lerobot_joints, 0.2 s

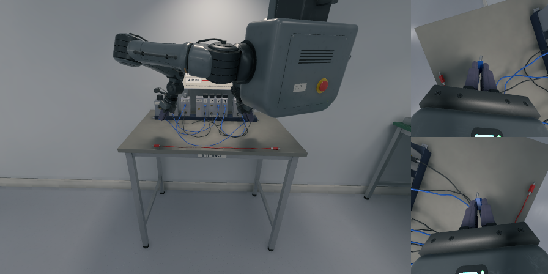R joints 114 -8 -127 118 -72 15 107, 330 -110 119, 6 -49 -87, -99 -14 1, 13. L joints 100 52 -117 110 -72 -31 4, 523 353 120, 40 30 -86, 60 -80 0, 12. Torso joints 617. Base. Camera -524 539 504, 82 -36 -44, -39 -92 2
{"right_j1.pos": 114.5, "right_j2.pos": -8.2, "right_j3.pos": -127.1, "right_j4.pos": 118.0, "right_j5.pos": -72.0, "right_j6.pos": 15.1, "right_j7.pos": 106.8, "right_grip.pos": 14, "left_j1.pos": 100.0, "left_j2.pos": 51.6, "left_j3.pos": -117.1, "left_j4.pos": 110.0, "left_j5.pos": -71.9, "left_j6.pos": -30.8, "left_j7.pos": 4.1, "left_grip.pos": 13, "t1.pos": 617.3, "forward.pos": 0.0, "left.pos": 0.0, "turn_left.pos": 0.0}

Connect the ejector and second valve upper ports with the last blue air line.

{"right_j1.pos": 117.4, "right_j2.pos": -5.3, "right_j3.pos": -130.6, "right_j4.pos": 120.2, "right_j5.pos": -70.2, "right_j6.pos": 9.4, "right_j7.pos": 95.9, "right_grip.pos": 0, "left_j1.pos": 100.1, "left_j2.pos": 45.1, "left_j3.pos": -115.8, "left_j4.pos": 110.3, "left_j5.pos": -69.9, "left_j6.pos": -29.5, "left_j7.pos": 0.1, "left_grip.pos": 0, "t1.pos": 617.7, "forward.pos": 0.0, "left.pos": 0.0, "turn_left.pos": 0.0}
